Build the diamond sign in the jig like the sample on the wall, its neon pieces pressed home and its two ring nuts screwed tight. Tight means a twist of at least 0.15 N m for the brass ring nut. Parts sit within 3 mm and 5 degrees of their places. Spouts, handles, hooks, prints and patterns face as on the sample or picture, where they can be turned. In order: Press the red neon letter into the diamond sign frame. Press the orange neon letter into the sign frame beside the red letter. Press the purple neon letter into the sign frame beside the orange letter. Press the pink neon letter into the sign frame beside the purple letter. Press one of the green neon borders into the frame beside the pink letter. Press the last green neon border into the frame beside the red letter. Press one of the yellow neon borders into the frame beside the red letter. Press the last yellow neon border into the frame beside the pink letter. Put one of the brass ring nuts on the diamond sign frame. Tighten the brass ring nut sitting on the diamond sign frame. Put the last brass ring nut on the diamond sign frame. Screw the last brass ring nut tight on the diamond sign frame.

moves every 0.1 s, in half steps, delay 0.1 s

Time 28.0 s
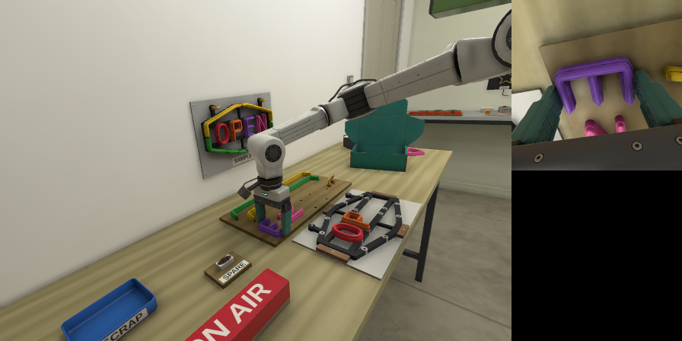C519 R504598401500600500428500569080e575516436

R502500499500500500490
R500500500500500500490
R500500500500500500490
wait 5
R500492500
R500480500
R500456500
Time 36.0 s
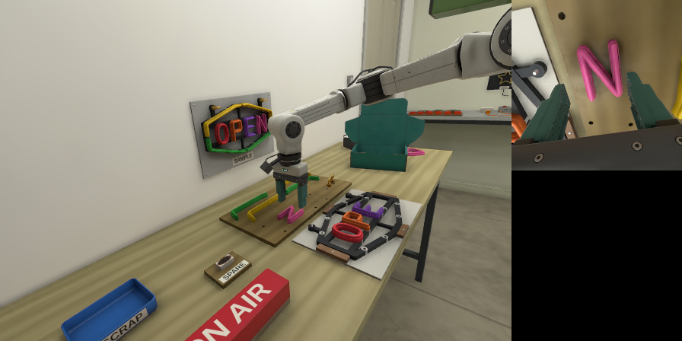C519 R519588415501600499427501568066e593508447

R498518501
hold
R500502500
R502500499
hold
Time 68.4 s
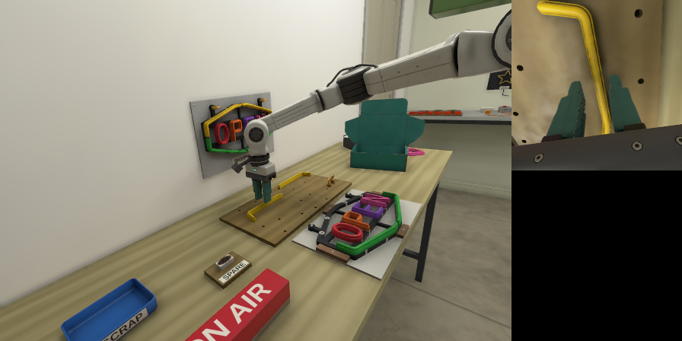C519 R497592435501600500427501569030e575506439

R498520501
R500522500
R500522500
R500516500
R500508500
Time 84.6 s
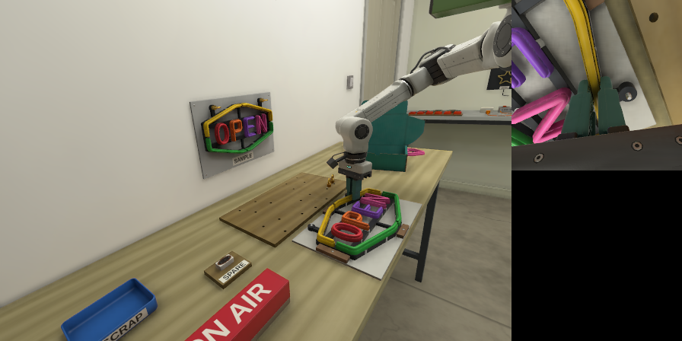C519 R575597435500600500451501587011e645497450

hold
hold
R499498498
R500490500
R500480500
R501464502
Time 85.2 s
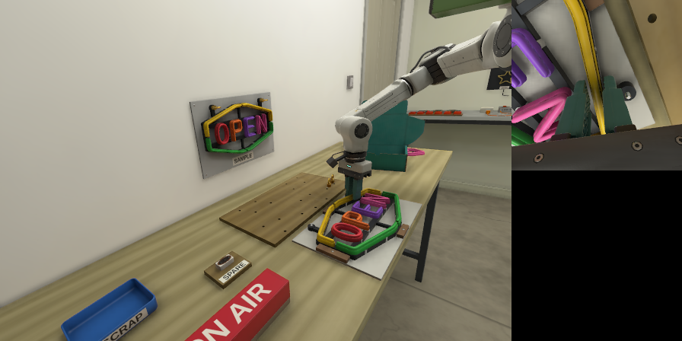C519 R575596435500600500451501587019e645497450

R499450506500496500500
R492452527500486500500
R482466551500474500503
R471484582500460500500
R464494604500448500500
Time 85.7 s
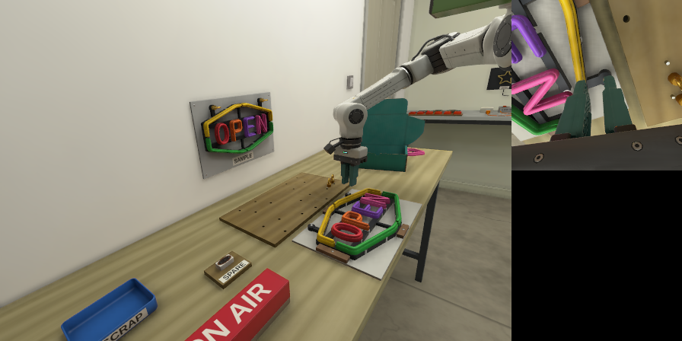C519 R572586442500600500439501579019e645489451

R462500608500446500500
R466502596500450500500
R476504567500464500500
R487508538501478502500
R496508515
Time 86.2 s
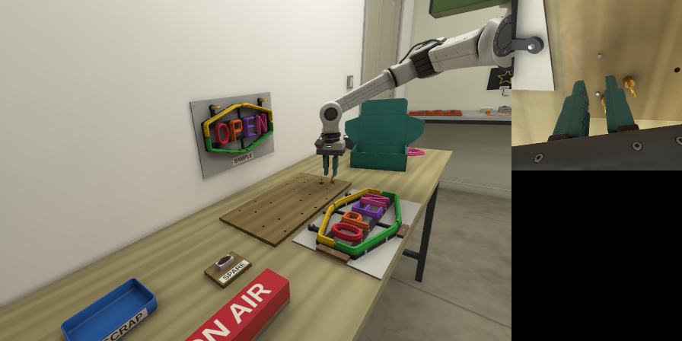C519 R564586465501600499413501549022e637491452

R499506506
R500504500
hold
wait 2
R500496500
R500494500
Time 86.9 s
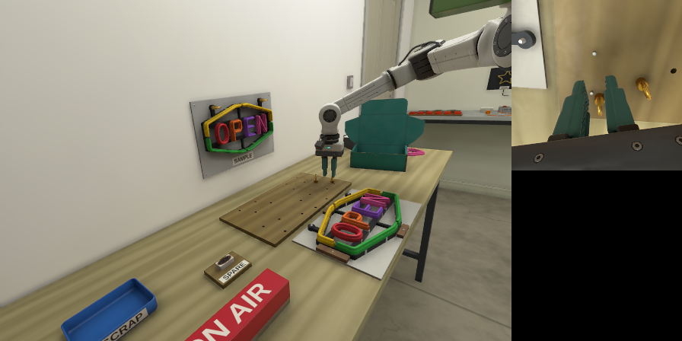C519 R564587467500600500412500547022e636493452

R498492501500498500500
R495490506500496500500
R483492521500488500500
R473496538500478500500
R462500550500470500500
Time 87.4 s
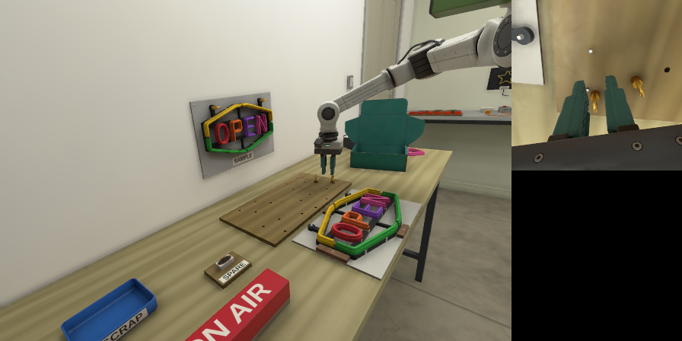C519 R562585469500600500410500544022e635492453

R459502554500468500500
R469504540500476500500
R482508524502486499500
R492508510
R498506504
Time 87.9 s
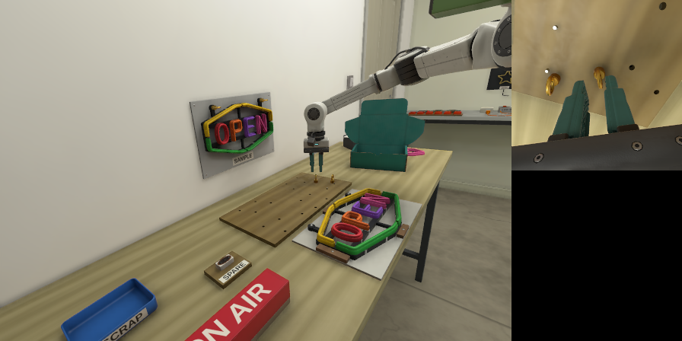C519 R554586479501600499403501523022e625496453

hold
hold
R502500499
hold
R500500500
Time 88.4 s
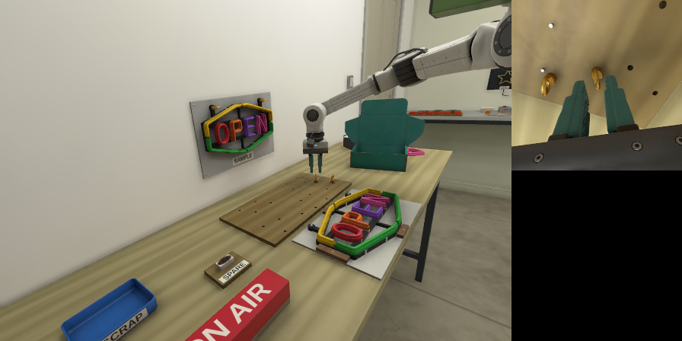C519 R554587480501600500402501522022e624497453

R500504500
R500510500498500501500
R500518500
R500524500
R501524497
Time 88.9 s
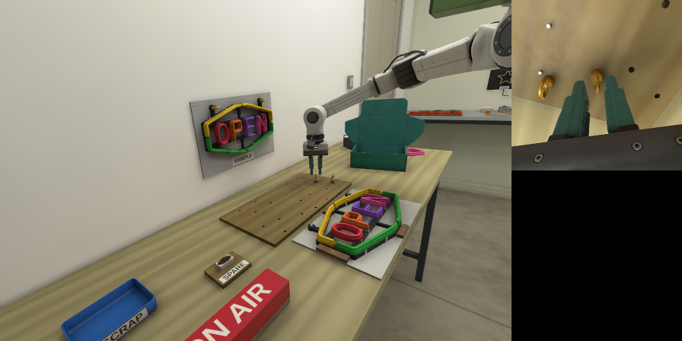C519 R553590480500600499403500522022e624498453

R501520497
R500512500501500502478
hold
R501502502
R500500500
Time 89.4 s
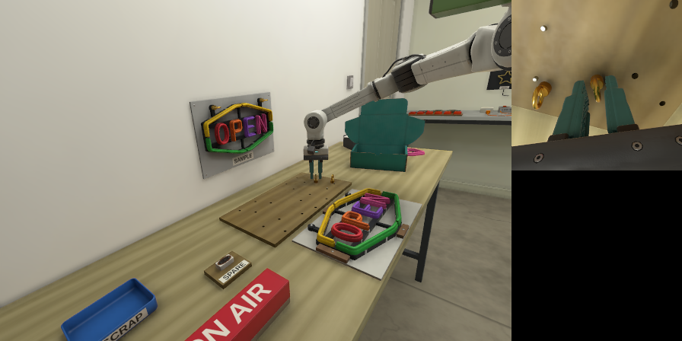C519 R554594480500600500403500522021e624501453

hold
hold
hold
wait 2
R500492500
R500480500
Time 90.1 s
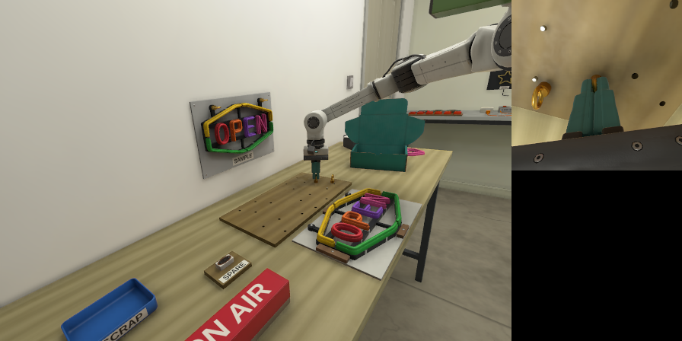C519 R554594480500600500403500522004e624501453

R500462500
R499448496
R496452483499504498500
R490466463499508498500
R480482431500514500500
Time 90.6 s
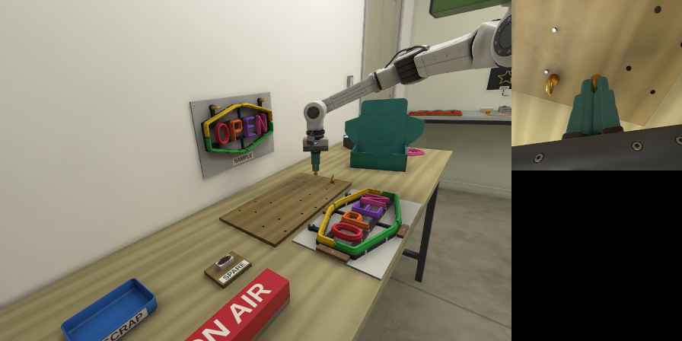C519 R553584478500600500403500524004e625495453

R472492403500518500500
R468498382500522500500e481494501
R465500374499524498500
R464500372500524500500
R464500372500524500500
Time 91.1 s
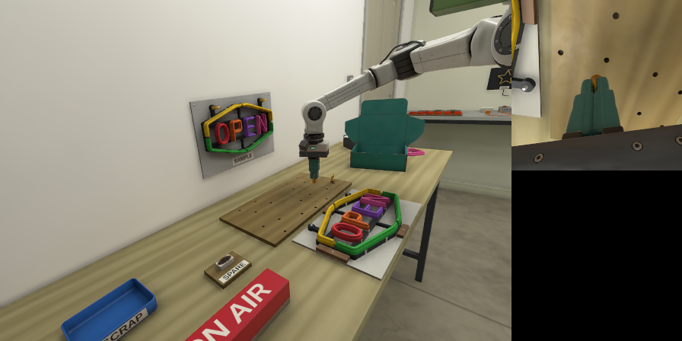C519 R545583450500600500409500541004e622491454

R464498372500524500500
R464498372499524498500
R464500372499526498500
R466500376500524500500
R470502388500522500500
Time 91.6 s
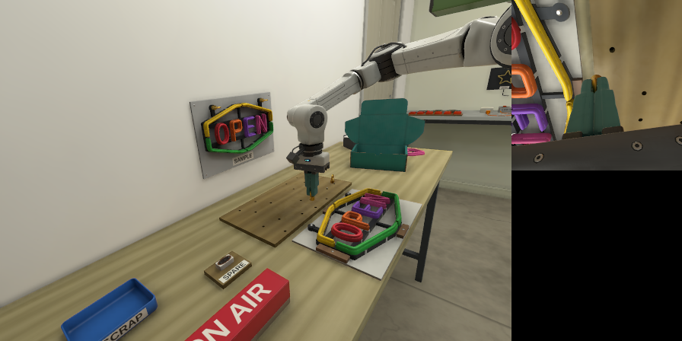C519 R536583416501600500420501560004e604491452

R475506406498518501500
R483518439498512501500
R493530471500506500500
R499530491
R499520496
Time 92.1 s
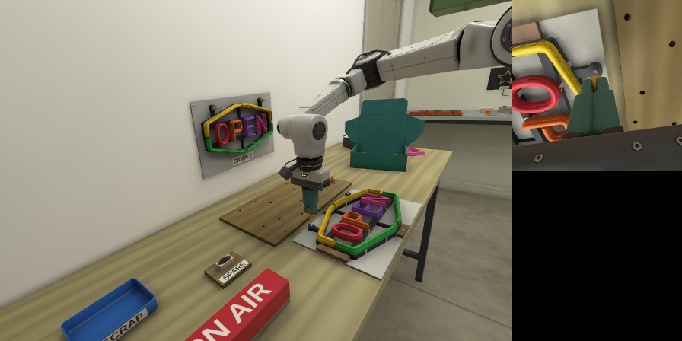C519 R531587399501600500428501569004e589496448

R500508500
hold
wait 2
R500502500
R500506500
R502508499
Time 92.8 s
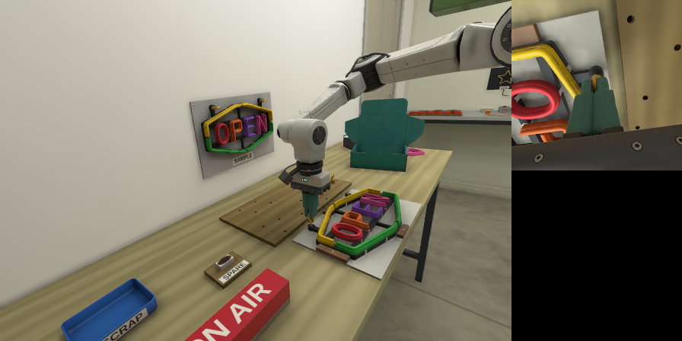C519 R531589399501600500427501569004e589498447

R502506499
R500506500
R500506500
R500506500
R500504500499504503500
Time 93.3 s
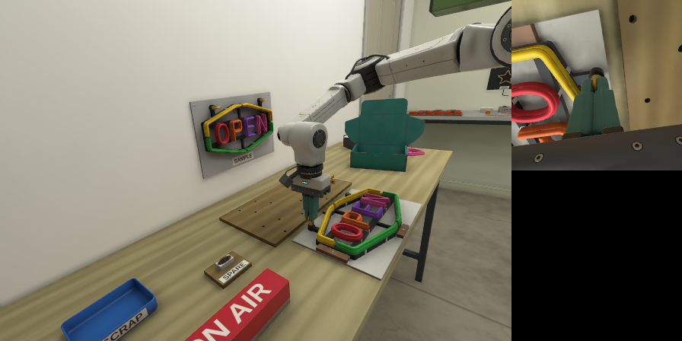C519 R531591399501600500427501569004e589499447

R500502500500526500500
R500502500500556500500
R500502500501588502500
R500502500500610500500
R500502500500620500500
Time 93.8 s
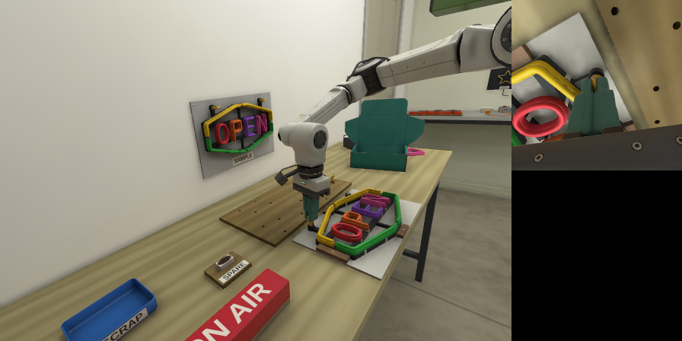C519 R531592399500600500457500590004e590501447

R499502503500624500500
R499502503500624500500e516536499
R499502503500624500500
R499502503500624500500
R499502503502624499500
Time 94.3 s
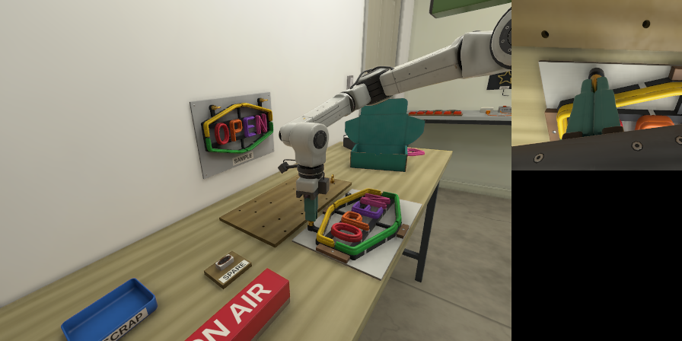C519 R531592398500600500560500580004e594509447

R499502503502624499500
R499502503500624500500e519546492
R501502502500624500500
R501502502500622500500
R501502502500602500500
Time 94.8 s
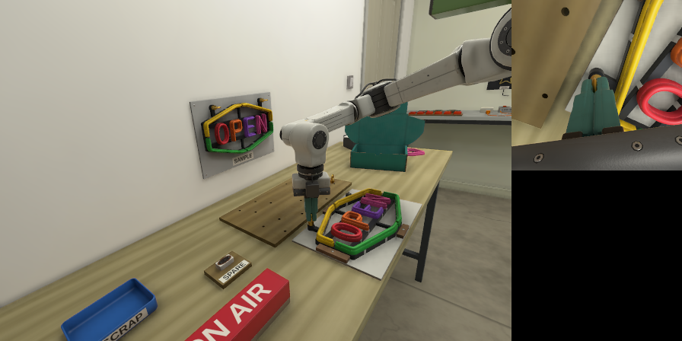C519 R531592399500600500598500481004e598519445

R501502502500576500531
R503502501500542500500
R503502501500516500500
hold
hold
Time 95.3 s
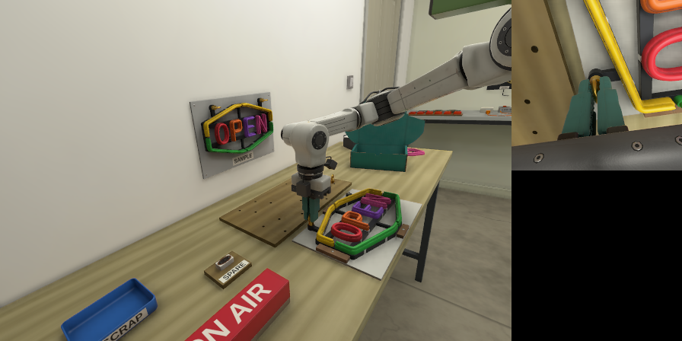C519 R531592399500600500572500431014e600525444

hold
hold
hold
R499500498500496500500
R499500498500472500500
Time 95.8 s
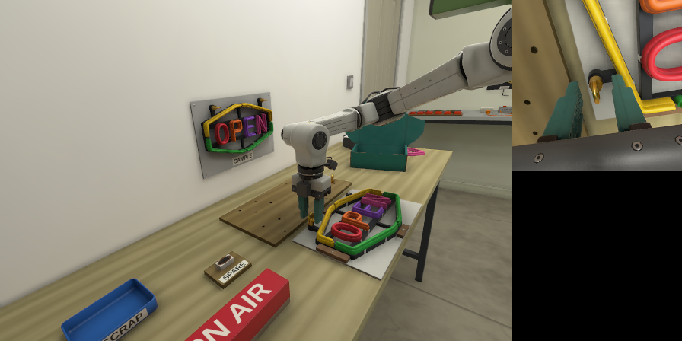C519 R531592399500600500572500431035e600525444

R500498500500442500500
R501498502500410500500
R500498500500388500500
R502498499500380500500
R502498499500378500500
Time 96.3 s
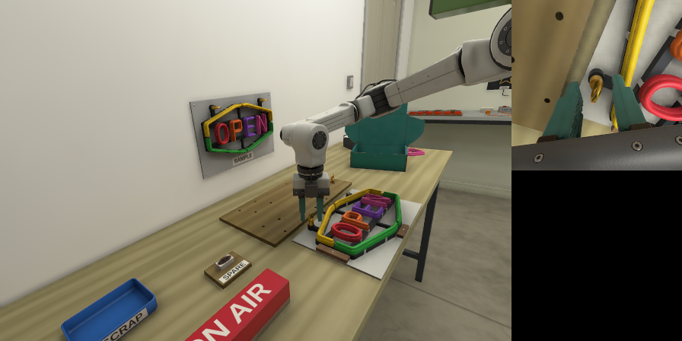C519 R531592399500600500600500495035e598518446

R503498501500378500500
R500498500500378500500
R500498500500378500500
R500498500500378500500
R500498500500378500500
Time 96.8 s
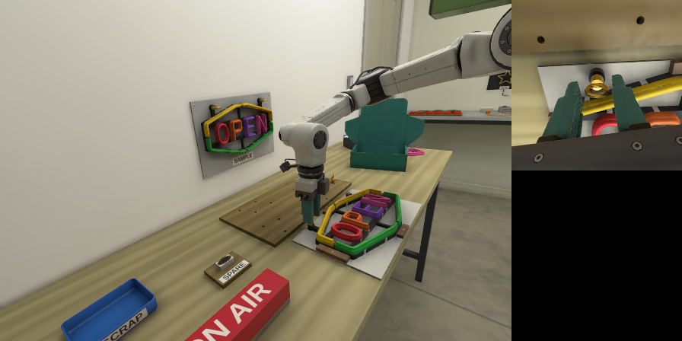C519 R531592399500600500549500587035e593508447

R500500500500378500500e490480500
R500500500500376500500
R500500500498376501500
R500498500500378500500
R500498500500378500500
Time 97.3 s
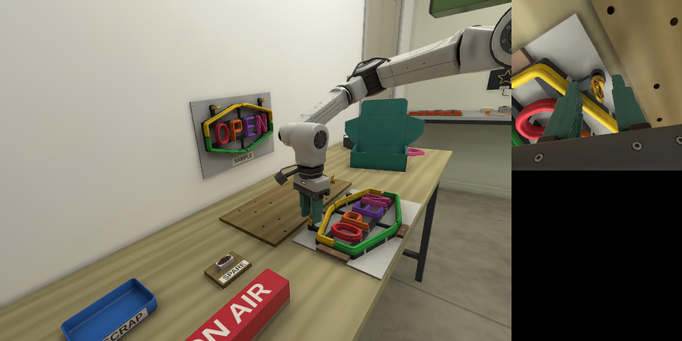C519 R531592399500600500443500582035e590501447

R500498500500378500500
R501500502499378498500
R500500500499378498500
R500500500500378500500
R500498500498378501500
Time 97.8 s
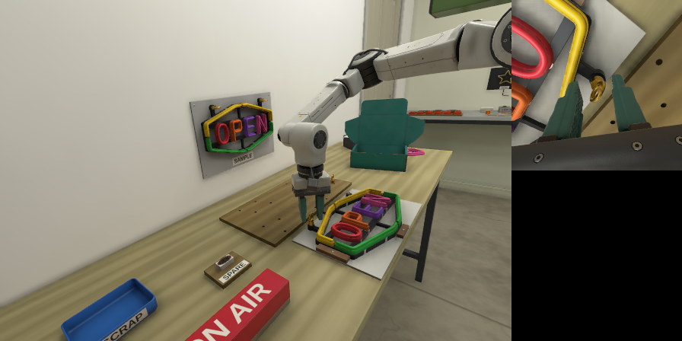C519 R531592399500600500401500486035e586495446

R500498500500376500500
R500500500500376500500e494488499
R500500500500378500500
R502500499500378500500
R501498497500380500465
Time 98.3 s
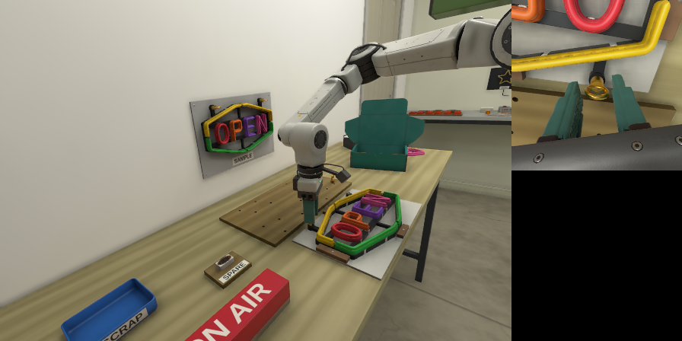C519 R531592399500600500469500405035e584491446

R500500500500398500500
R500500500500422500500
R500500500500456500500
R500498500500484500500
hold
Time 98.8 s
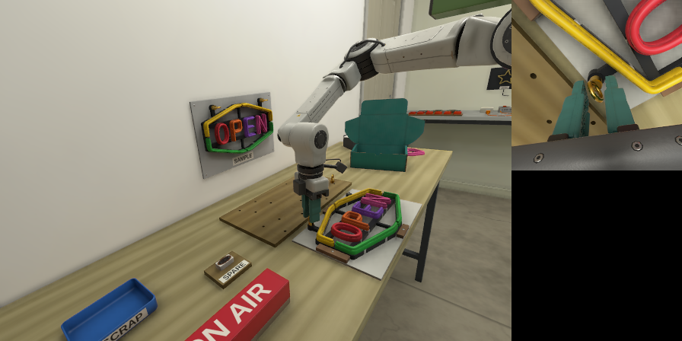C519 R531592399500600500536500407022e583488445

hold
hold
hold
hold
R502500499500528500500
R502500499500560500500
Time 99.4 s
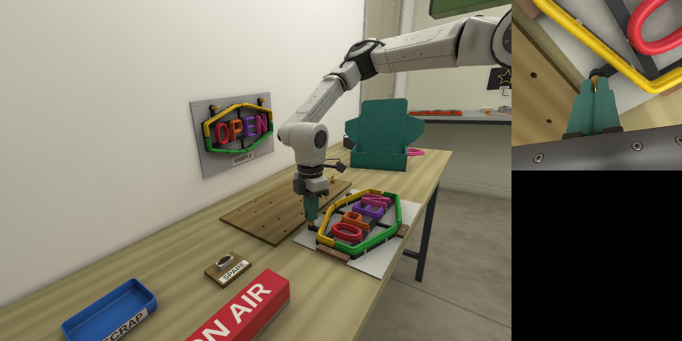C519 R531592399500600500535500406004e583488445

R501500497500592500500
R501500497500612500500
R499500498500620500500
R499500498500622500500e509522503
R499500498500622500500
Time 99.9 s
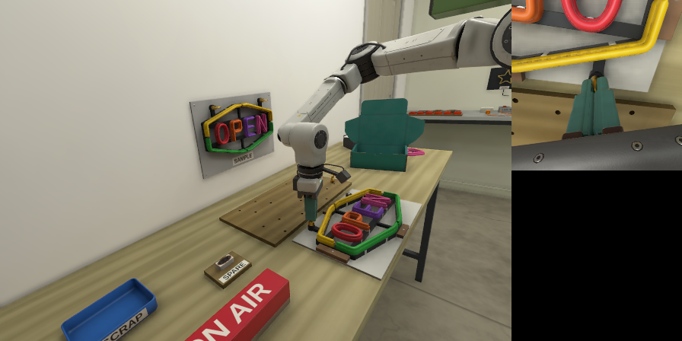C519 R531592399500600500448500415004e584490445

R497500499500622500500
R497500499500622500500
R498500501500624500500
R498500501500624500500
R498500501500622500500
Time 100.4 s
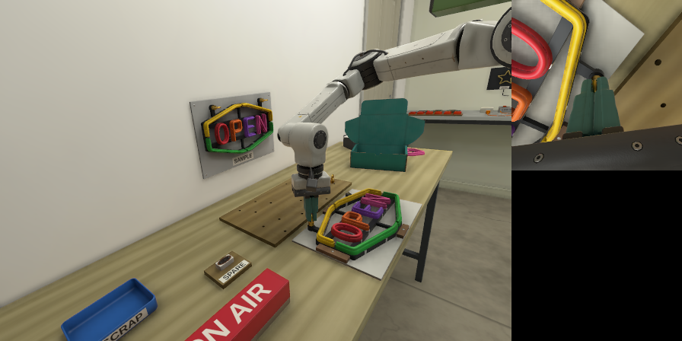C519 R531592399500600500400500509004e586495446

R498500501500622500500
R498500501500622500500
R498500501500624500500
R498500501500624500500
R499500503500622500500e514532500
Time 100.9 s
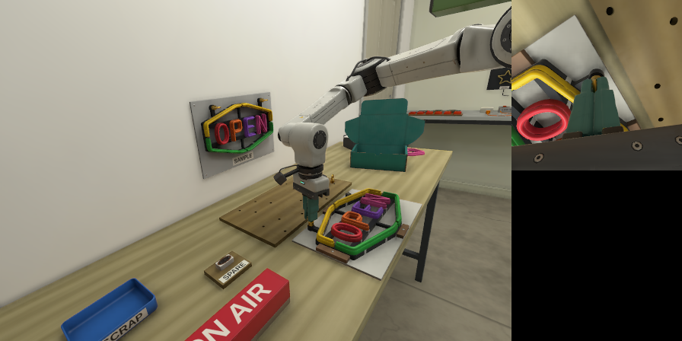C519 R531592399500600500454500589004e589500447

R499500503500622500500
R499500503500622500500
R499500503500624500500
R499500503500624500500
R499500503500622500500
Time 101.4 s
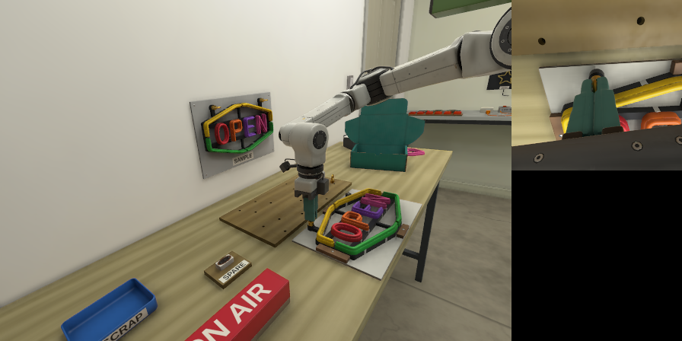C519 R531592399500600500568500573004e593508447

R501500502500622500500
R501500502500622500500
R501500502500624500500e518546490
R500500500500620500500
R502500499500602500500
